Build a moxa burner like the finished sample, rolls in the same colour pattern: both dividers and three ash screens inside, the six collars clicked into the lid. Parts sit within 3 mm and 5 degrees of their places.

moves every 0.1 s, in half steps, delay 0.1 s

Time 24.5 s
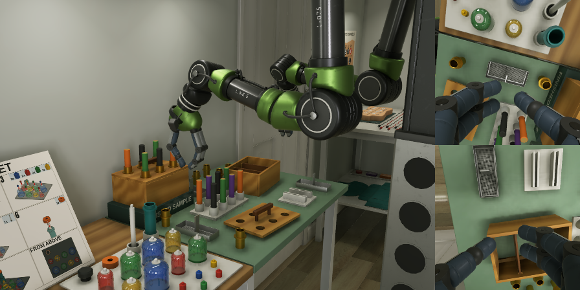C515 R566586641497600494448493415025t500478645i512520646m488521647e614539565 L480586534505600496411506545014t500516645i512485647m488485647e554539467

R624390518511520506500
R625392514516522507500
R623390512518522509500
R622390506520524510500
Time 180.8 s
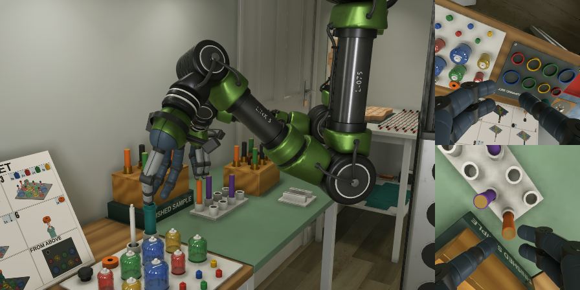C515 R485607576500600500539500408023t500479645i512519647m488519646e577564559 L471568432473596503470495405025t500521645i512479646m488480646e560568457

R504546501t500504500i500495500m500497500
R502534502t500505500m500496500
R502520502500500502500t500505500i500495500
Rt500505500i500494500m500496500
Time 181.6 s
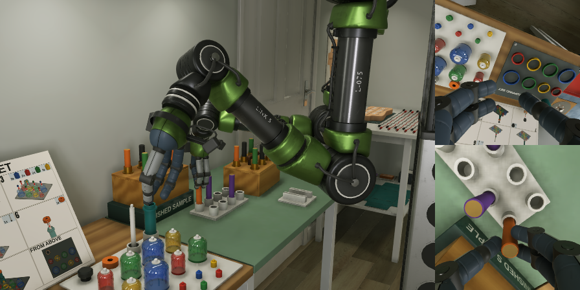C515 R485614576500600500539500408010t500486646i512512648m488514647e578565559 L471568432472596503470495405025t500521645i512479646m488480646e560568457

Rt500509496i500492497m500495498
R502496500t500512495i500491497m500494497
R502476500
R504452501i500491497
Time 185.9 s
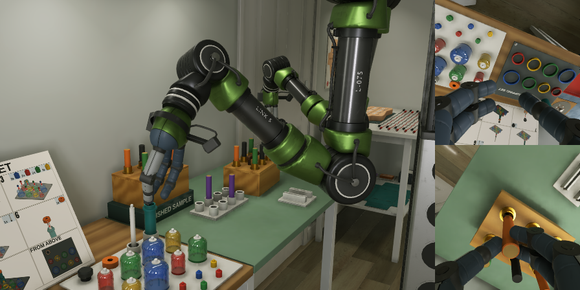C515 R547588652500600497516497401008t500487645i512511647m488513646e594567570 L471568432472596503470495405025t500521645i512479646m488480646e560568457

R504510499
R502518500
R502530500
R502538498
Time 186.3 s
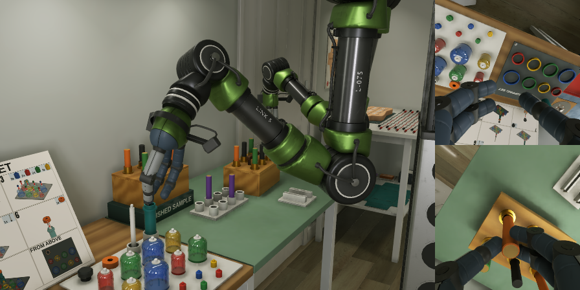C515 R548590652502600497516497401008t500487645i512511647m488513646e594567570 L471568432472596503470495405025t500521645i512479646m488480646e560568457

R502546498
R502550498t500509497i500491497
R504554497t500510496i500490496m500492497
R502550498t500512495i500489495m500491496
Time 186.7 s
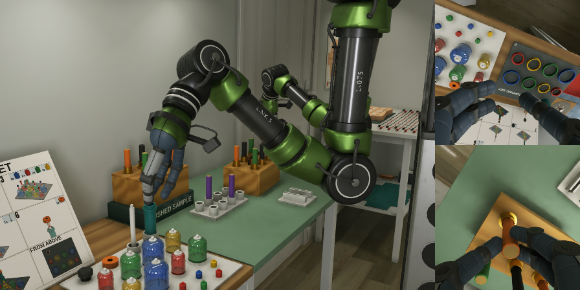C515 R548596652502600497516497401007t500488645i512511647m488513646e595567568 L472568432472596503470495405025t500521645i512479646m488480646e560568457

R502542498m500490496
R502528498
hold
hold
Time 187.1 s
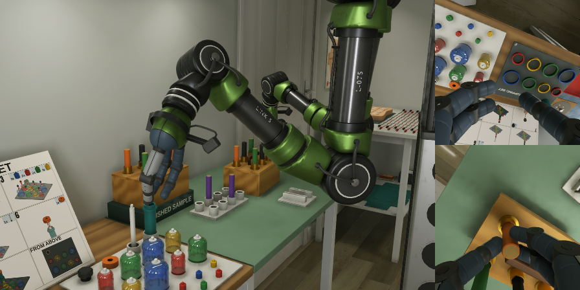C515 R548601652502600497515497401007t500488645i512511646m488512645e596567567 L471568432473596503470495405025t500521645i512479646m488480646e560568457

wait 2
R504502497t500509497i500492497m500493497
R504498497t500503499i500497499m500498499
Rt500499500i500501500m500501500
Rt500498500i500502500m500502500
Rt500497500i500503500m500503500
Rt500496500i500504500m500504500
R502498500
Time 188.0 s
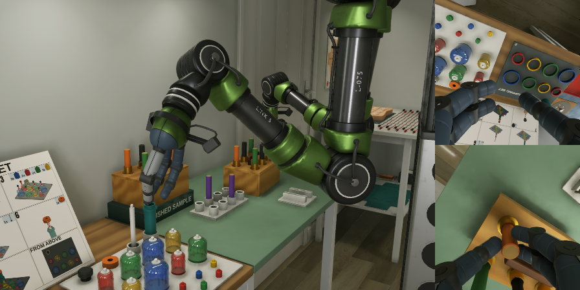C515 R548602651502600497516497401012t500485645i512513647m488515646e596567566 L471568432472596503470495405025t500521645i512479646m488480646e560568457

Ri500504500m500502500
R500496500t500498500
R502484500m500500501
R502466498m500501501
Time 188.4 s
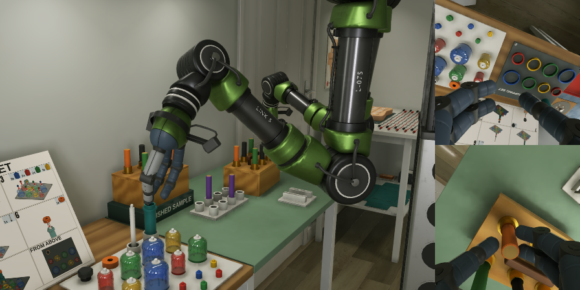C515 R548601651502600497516497401019t500482645i512517647m488518646e596567567 L471568432472596503470495405025t500521645i512479646m488480646e560568457

R502442498i500501500
R503424495
R514416477
R526420456
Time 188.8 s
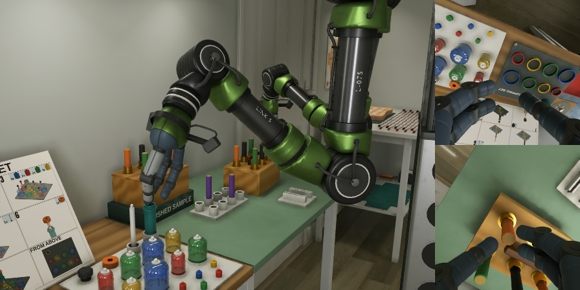C515 R548593651502600497515497401020t500481645i512518647m488518647e595567568 L471568432472596503470495405025t500521645i512479646m488480646e560568457

R540430433
R548442417
R552450412
R548458417500500500500
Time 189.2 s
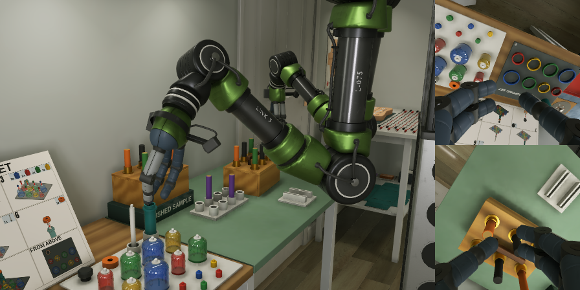C515 R554582641502600498516497401021t500481645i512518647m488518647e598568564 L471568432472596503470495405025t500521645i512479646m488480646e560568457

R541468432
R531476449
R520486467
hold
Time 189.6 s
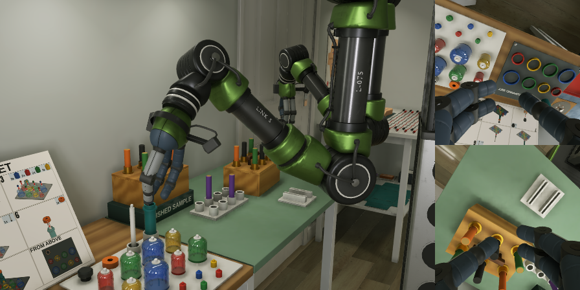C515 R559578632501600498516498401021t500481645i512518647m488518647e603568556 L471568432472596503470495405025t500521645i512479646m488480646e560568457

hold
hold
hold
hold
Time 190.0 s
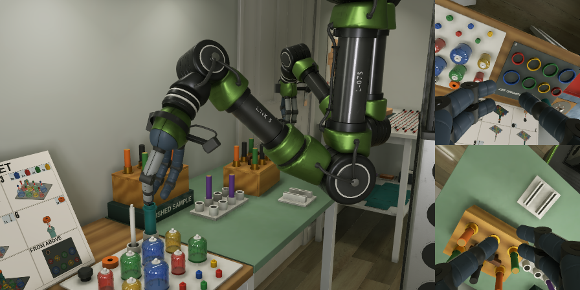C515 R560577630502600498516497401021t500481645i512518647m488518647e604568555 L471568432473596503470495405025t500521645i512479646m488480646e560568457

hold
hold
hold
hold
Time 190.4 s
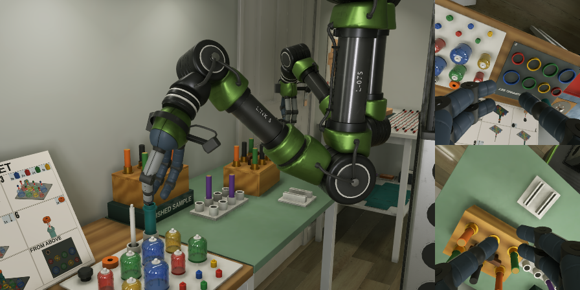C515 R560577630502600498516497401021t500481645i512518647m488518647e604568555 L471568432472596503470495405025t500521645i512479646m488480646e560568457

hold
hold
hold
hold
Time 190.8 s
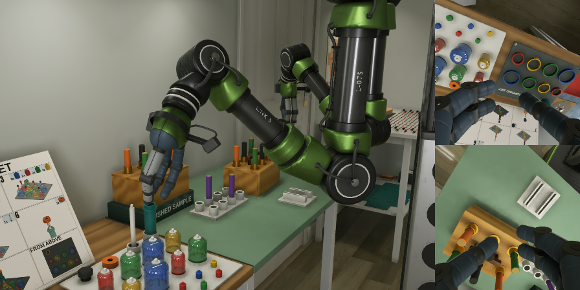C515 R560577630502600498516497401021t500481645i512518647m488518647e604568555 L471568432472596503470495405025t500521645i512479646m488480646e560568457

done
